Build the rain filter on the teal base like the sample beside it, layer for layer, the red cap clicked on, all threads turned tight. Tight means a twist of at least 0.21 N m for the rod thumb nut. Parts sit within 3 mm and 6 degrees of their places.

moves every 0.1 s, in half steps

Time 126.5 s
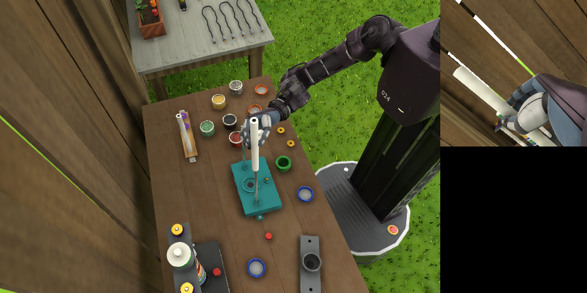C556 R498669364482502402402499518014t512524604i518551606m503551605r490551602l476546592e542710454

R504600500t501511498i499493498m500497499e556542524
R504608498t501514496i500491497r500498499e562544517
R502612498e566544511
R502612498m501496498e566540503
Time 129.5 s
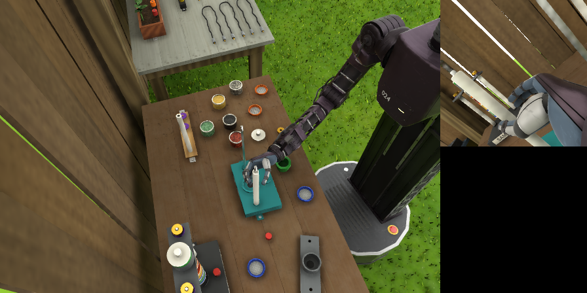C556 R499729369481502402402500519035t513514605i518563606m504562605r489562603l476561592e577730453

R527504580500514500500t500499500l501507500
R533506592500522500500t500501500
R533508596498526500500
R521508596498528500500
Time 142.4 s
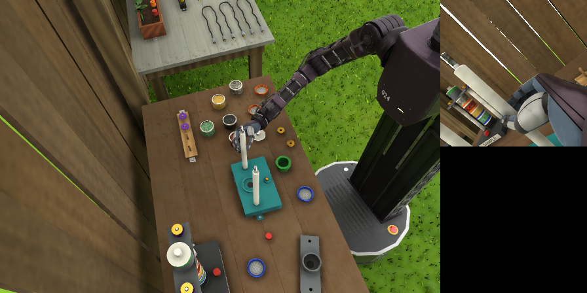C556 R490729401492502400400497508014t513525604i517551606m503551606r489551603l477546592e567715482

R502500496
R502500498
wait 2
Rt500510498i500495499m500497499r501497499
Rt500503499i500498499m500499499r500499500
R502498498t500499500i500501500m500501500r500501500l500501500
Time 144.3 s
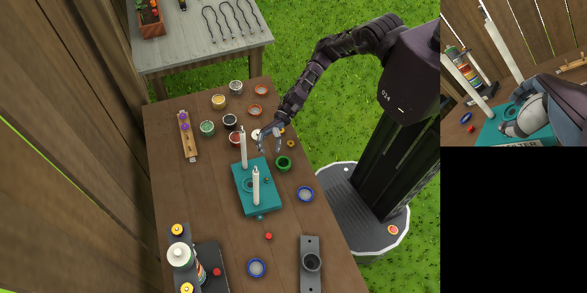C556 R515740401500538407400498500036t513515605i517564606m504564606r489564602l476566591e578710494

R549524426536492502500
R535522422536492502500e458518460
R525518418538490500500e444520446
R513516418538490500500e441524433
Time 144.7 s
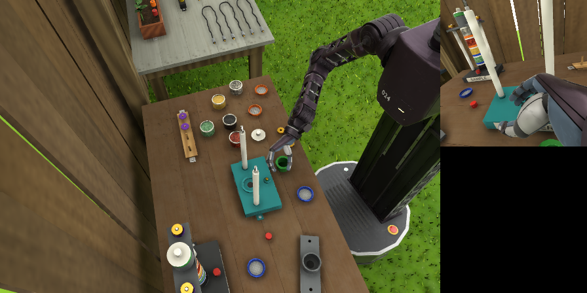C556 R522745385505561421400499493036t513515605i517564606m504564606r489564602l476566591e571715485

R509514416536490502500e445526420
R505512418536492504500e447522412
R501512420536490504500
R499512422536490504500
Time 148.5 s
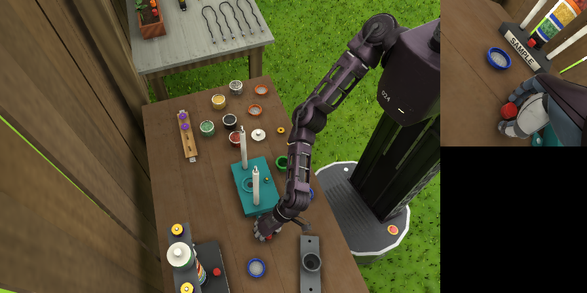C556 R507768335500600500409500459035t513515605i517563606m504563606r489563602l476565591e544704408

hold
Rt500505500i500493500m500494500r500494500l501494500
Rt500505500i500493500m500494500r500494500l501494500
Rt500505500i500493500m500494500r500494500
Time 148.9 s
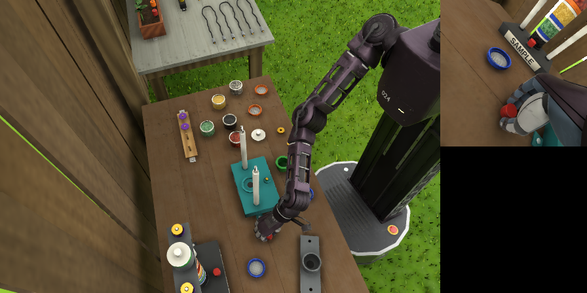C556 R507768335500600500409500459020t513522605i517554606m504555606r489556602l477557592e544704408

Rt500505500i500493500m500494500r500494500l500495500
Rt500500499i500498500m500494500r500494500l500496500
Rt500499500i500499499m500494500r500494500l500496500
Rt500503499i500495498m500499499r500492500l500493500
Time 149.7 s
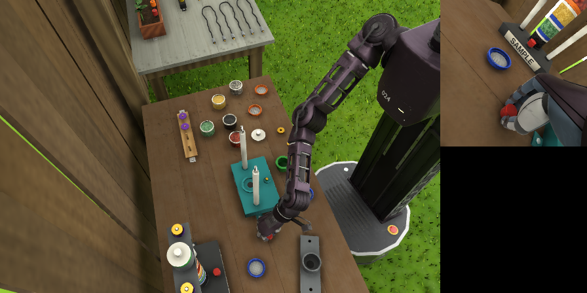C556 R507768335500600500409500459015t512524604i518552607m504551606r489543602l477545592e544704408

R502476502i499491497e480486508
R508464510e470482522
R518460524e470492540
R530460544500498500500e471502562
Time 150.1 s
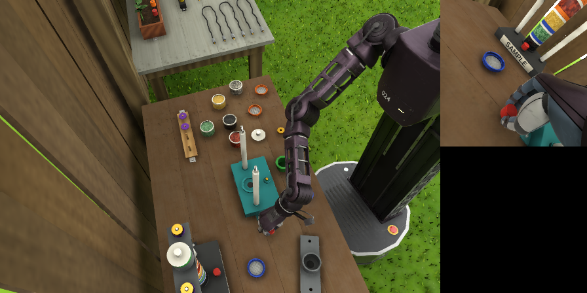C556 R509760338500600500409500459015t512523604i518551606m504550605r489543602l477545592e539702413

R543464566500496500500t502511498i499490497
R547470582502496500500t502513497m500496499
R543472588502496500500i499489496
R529478590500494500500
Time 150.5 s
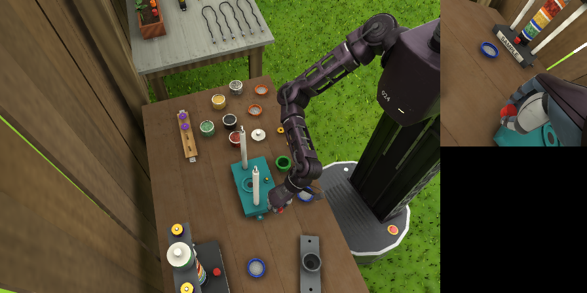C556 R518754355499600500410499456014t512523605i518551606m503550606r489543602l477545592e535704432

R505486588500494500500m500497498e485490592
R485492590502494498500e485480592
R469492590502494498500e489474592
R465492584500494500500t502512497i500491497m500498499e495470588
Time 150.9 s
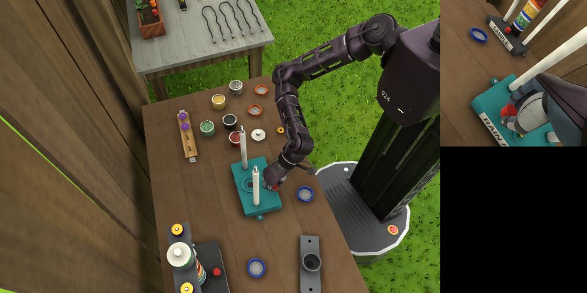C556 R515752372500600500412500452014t512523605i518551606m503550605r489543602l477545592e532701452

R471492572500496500500t502510498
R478498554
R488512532502498500500
R496516514
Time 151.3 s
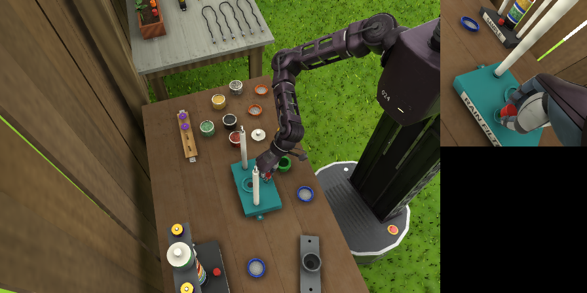C556 R510753385500600501413500450014t513523605i519551606m503550605r489543602l477545592e533697463

hold
R500500500500500500500
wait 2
R502500498
hold
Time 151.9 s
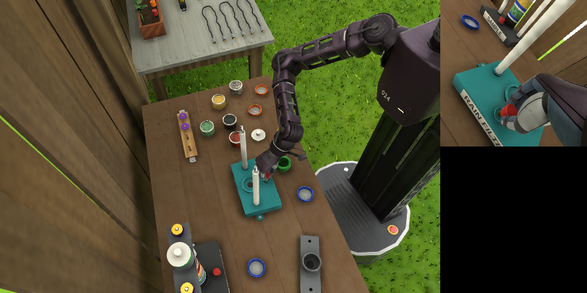C556 R510753385500600500413500450014t513523605i519551606m503550605r489543602l477545592e533697464

R502500496
R502500496
hold
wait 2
R500500498
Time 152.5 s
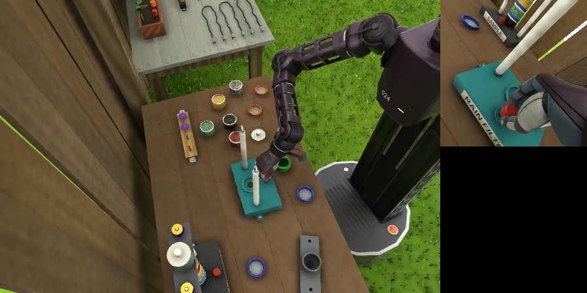C556 R510754385500600500413500450014t513523605i519551606m503550605r489543602l477545592e533697463

R498502496
R498506496
R500510496
R502512498
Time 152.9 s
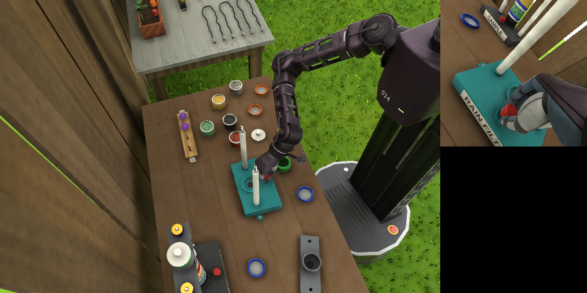C556 R509755384500600501413500450014t513523605i519551606m503550605r489543602l477545592e533698463

R502510498
R502510500
R502512500
R502510498
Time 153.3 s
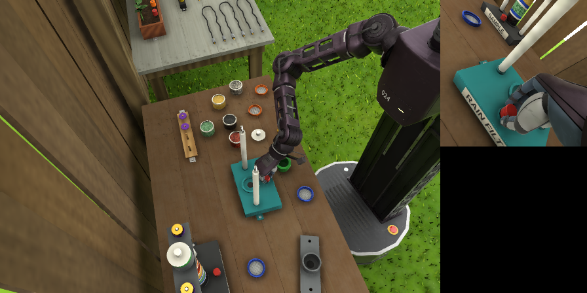C556 R509758384500600500413500450014t513523605i519551606m503550605r489543602l477545592e534699462

R502506498
R502500500
Rt501511497m501499500
Ri498491497
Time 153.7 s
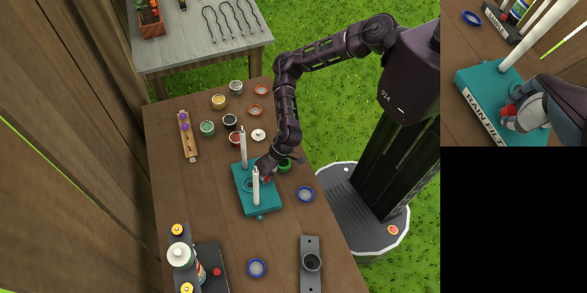C556 R509758384500600500413500450014t513523605i518551606m503550605r489543602l477545592e534699462

hold
hold
hold
R502500498t501509498i500492498
R502498498500502500500t500504499i500496499m500499500
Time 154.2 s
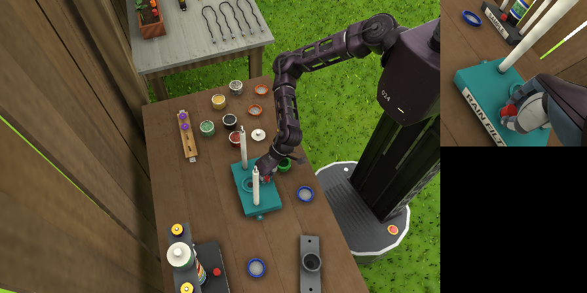C556 R509758384500600500413500450015t512523605i517551606m504550606r489543602l477545592e534699462

Rt500499500i500501500m500501500r500501500l500501500
R502496500t500497500i500503500m500503500r500503500l500503500
R504484502t500495500i499504500m500505500r500505500l500505500
R504470502500498500500t500493500i500509499m500510500r500514500l500513500
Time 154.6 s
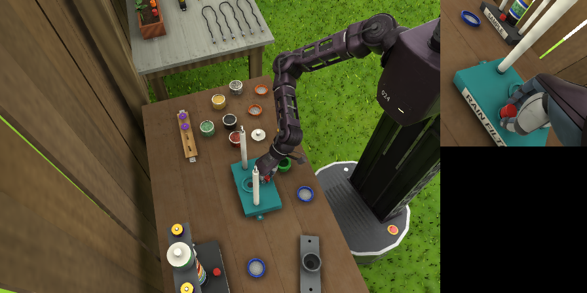C556 R509756385500600500413500451021t512520605i517555606m504553606r489546602l477548592e534699463

R502466500t500497500i500507499m500507500r500511500l500510500
R502472500t501500500i501504499l500508500
R502482500r500505500l500506500
Rt500502500i500499500l500504500
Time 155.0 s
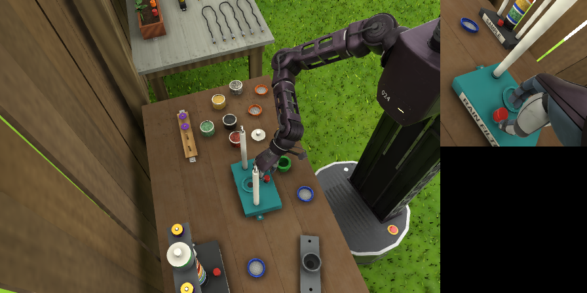C556 R510751385500600500413500450030t513518605i518561605m504560606r489557602l477559592e533696464

hold
hold
Rt504502500i500503500
Rt523512498i501519499m500510502r500505501l500501500
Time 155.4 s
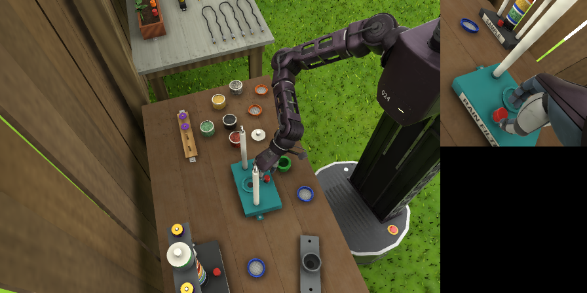C556 R510751385500600500413500450029t515520605i517562605m504560606r489560602l477562592e533696464

Rt540529488i503539493m499535501r500516502l497508500
Rt540545474i504547484m500552492r498540495l493522495
Rt519552464i504539479m500550483r497551484l491534486
Rt495544467i502520486m501535480r497538483l493531482
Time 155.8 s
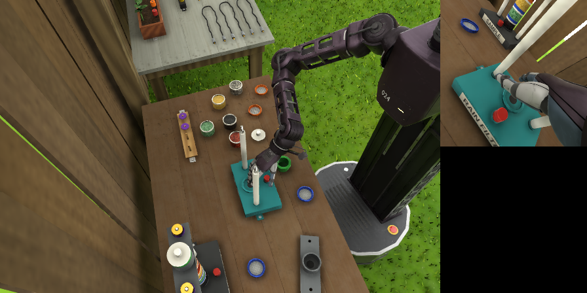C556 R510751385500600500413500450032t561569575i522613589m503616597r487607595l469590584e533696464

Rt487526481i501508493l497518487
Rt491509494i499499501m500506495r500505495
Rt497495505i495481514m499482512r500494504l500500499
Rt495482510i492453522m499439515r502462514l502482511
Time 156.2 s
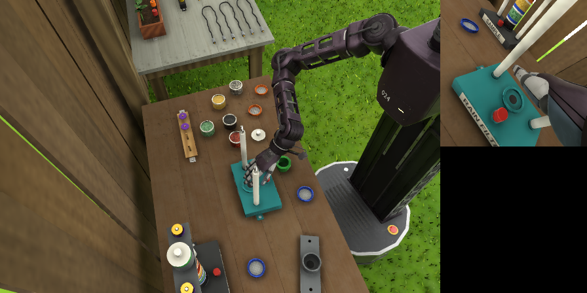C556 R510751385500600500413500450016t548583567i519606595m503616597r486612591l468600575e533696464

Rt487471510i494434516m501416486r504427497l508451509
Rt476464502i498442505m502433462r505429466l513436484
Rt475467495i500467498m502470461r505458455l510453467
Rt483480494l508481468
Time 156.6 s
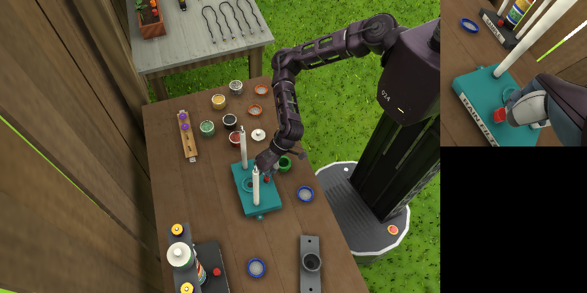C556 R510751385500600500413500450000t525544571i514543606m505537566r492534561l480533560e533696464

Rt492490498i500496499m500499493
Rt497498498r500500497l501500494
R500506500t499499499l500500498
R498514500t499499499
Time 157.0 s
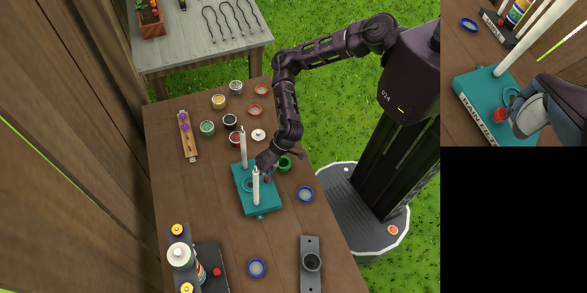C556 R509752385500600500413500450000t519538569i514541605m505537562r492534556l481533550e533696464

R498518500t499499499
R500512500t499499499
Rt499500499
R502500498t499500499
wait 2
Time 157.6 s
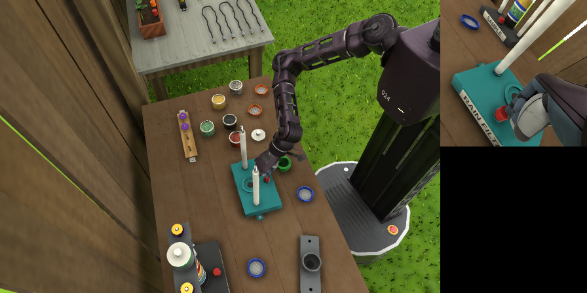C556 R509754385500600500413500450000t518537568i514541605m505537562r492534555l481533550e533698464

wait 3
R502498500
hold
hold
R500500500
hold
hold
R502504498
R502510498
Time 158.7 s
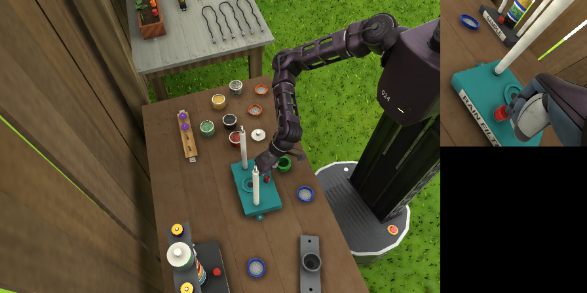C556 R509754385500600500413500450000t518537568i514541605m505537562r492534555l481533550e534698464

R502514498
R504518500500500500500
R506518500
hold
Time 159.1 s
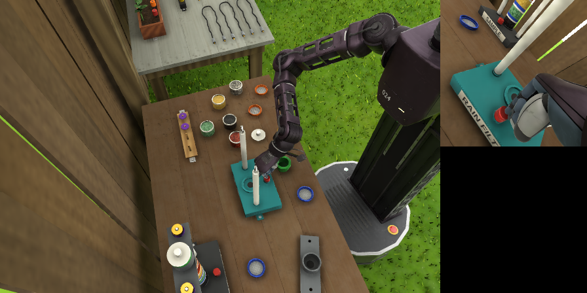C556 R509754385499600499413499450000t518537568i515539604m505537562r492534555l481533550e534698464

R506518502i500502501
Ri500503501
hold
R504518502i499503501
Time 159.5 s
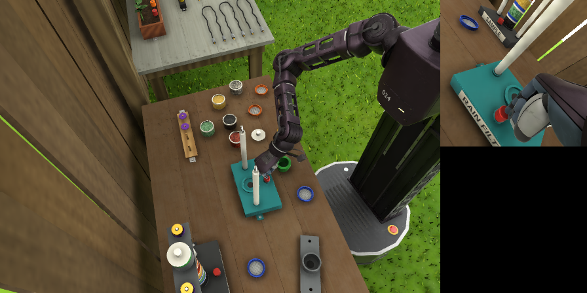C556 R509754385499600499413499450000t518537568i515539604m505537562r492534555l481533550e534698464

R504524502i499503501
R504526502
hold
Ri499505501
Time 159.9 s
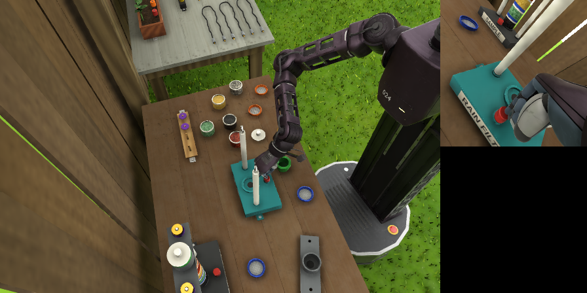C556 R508754385499600498413498450000t518537568i515538604m505537562r492534555l481533550e534698464

hold
R506526504
R506528502
R506532502
R506534504
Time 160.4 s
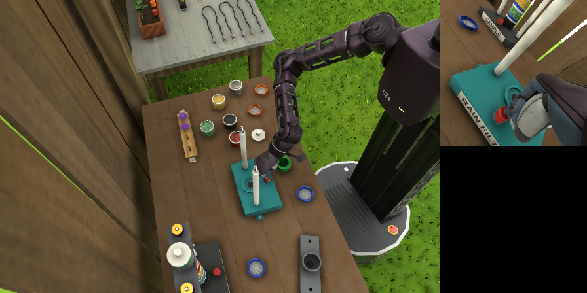C556 R508755385498600498413498450000t517536568i515537603m505537562r492534555l481533550e534698464

R508534504
Ri499507502
R508534502
Ri498508503
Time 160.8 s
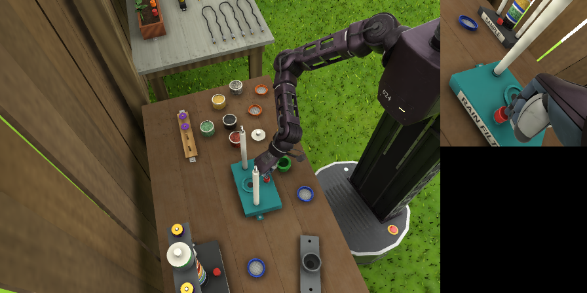C556 R508755385498600498413498450000t517536568i515537603m505537562r492534555l481533550e534699464

R508528502
R508514502i498509503
R508496504i498510502
R506476508i499508502e492482510
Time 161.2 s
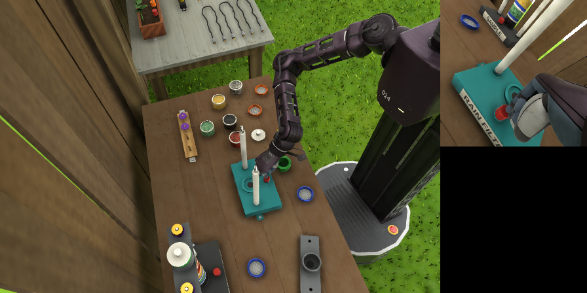C556 R509754385500600500413500450000t518537568i514543605m505537562r492534555l481533550e534698464

R504462518e492474522
R510472544i500498500e502474544
R513488570500502500500i500497499e517476566
R511504594500504500500i500497499e529472584
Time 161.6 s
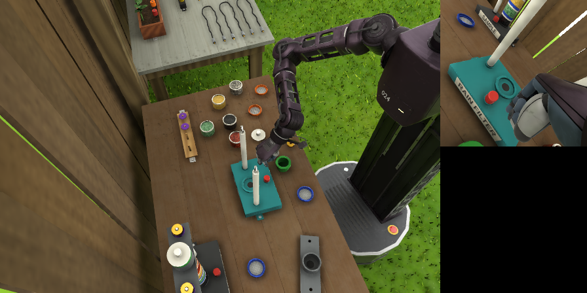C556 R511749397500600500413500451000t518537568i514542605m505537562r492534555l481533550e535693473

R499510606500504500500i500498499e535462590
R479508604500504500500
R459506600502504500500i500499500
R441504593502504500500i500498500
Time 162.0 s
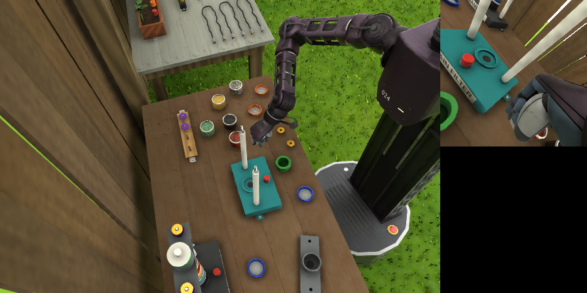C556 R505751419500600500411500454000t518537568i514541605m505537562r492534555l481533550e541685490

R431502589500504500500i500499500
R431504589500504500500
R433506593500504500500i500501500
R439504591500504500500
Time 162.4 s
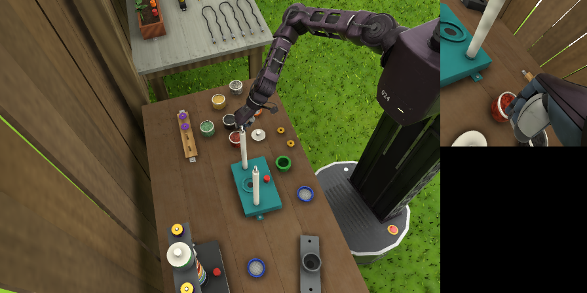C556 R490752438500600500410500456000t518537568i515539604m505537562r492534555l481533550e545677497

R439502591500506500500
R441502585
R447504572502504502500i500501501
R462510548e492494494
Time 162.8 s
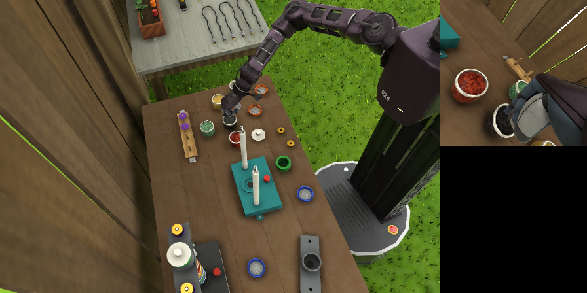C556 R479753455500600500409500459000t518537568i515539604m505537562r492534555l481533550e546673499

R480516526
R492510510i499501501
R500504502500500500500
hold
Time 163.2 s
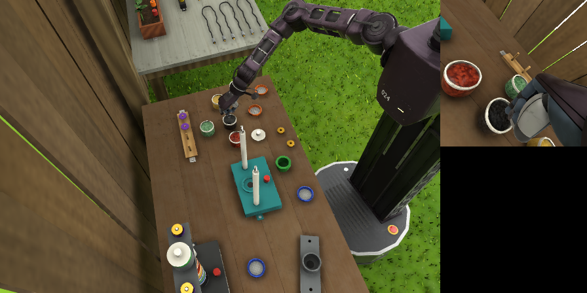C556 R477755458500600500409500459000t518537568i515539604m505537562r492534555l481533550e544673498

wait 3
R502498496
hold
hold
R502500498
Rt500501503i499506502m500500502
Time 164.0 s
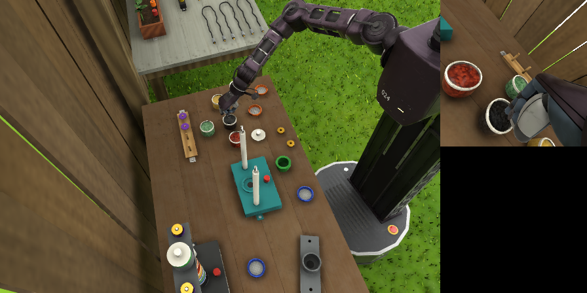C556 R477754457500600500409500459000t518537568i515539604m505537562r492534555l481533550e544674498

Rt499498516i498519504m500502513
Rt497482533i500534503m499513531
Rt496458532i503537500m500540539l501500500
Rt496455519i505529497m501549528
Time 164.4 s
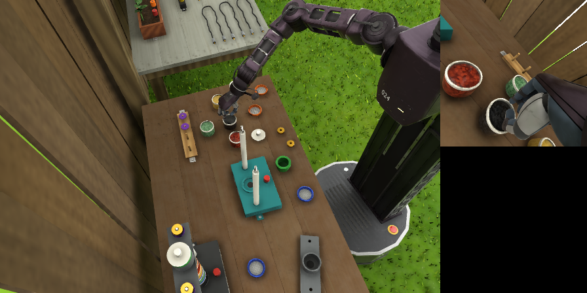C556 R477755457500600500409500459024t515522599i514568608m504549594r492534555l481533550e544674498

Rt498469505i503519497m501536512
Rt499486498i504513497m501520501
hold
hold
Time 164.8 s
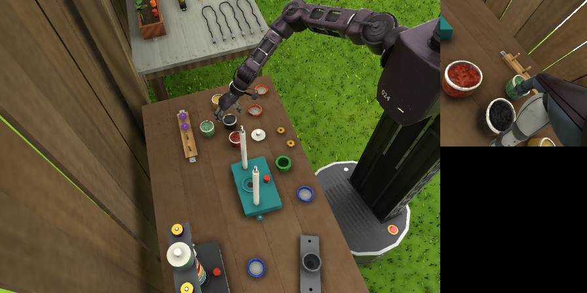C556 R477755457500600500409500459081t513490603i519587605m505588605r492534555l482533550e544674498

R502520498t500506501i501496500m500496499
R500538498t500507501i500495501m500495500
R500536498t500506501i500494500m500495500
R502524498t500505501i500498500
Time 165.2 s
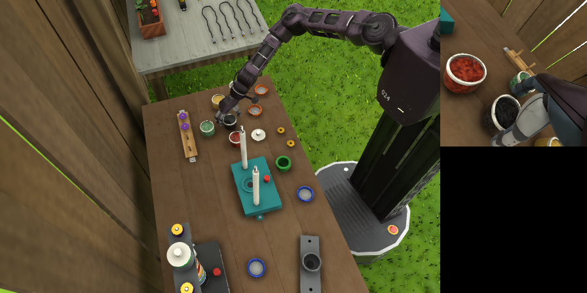C556 R477760457500600500409500459075t513496604i520583605m505584605r492534555l482533550e543677495

R502514498t500509501i500496500m500496500r500500499l500500498
Rt499500500i500499500m500498500r500499500l501500500
Rt500498500i500501500r500500501
R502500498i500501500r500500501l500500501
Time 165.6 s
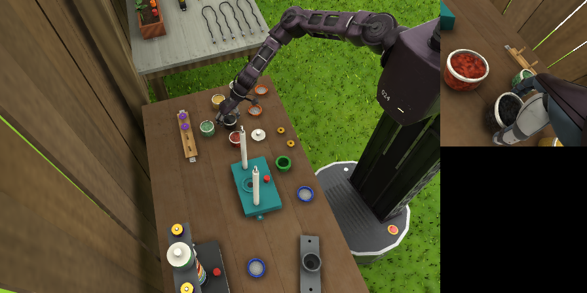C556 R476762457500600500409500459070t512499605i520581605m505582605r492533555l482533550e543678495

Ri500501500
hold
Rt500503500i500495500m500495500
hold
Rt500503500i500495500m500495500
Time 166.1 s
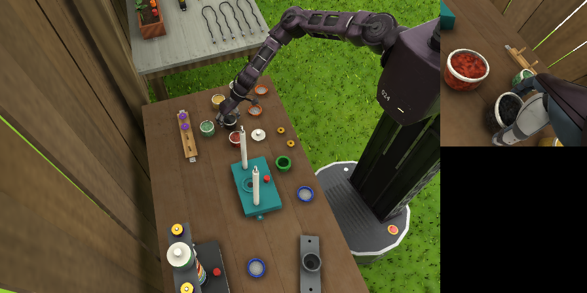C556 R476762457500600500409500459066t513500605i520578605m505578605r492534556l482533550e543678495

Rt500503499i500495500m500495500
Ri500495500m500495500
Rt500503500i500495500m500495500
Rt500506500i500495500m500495500
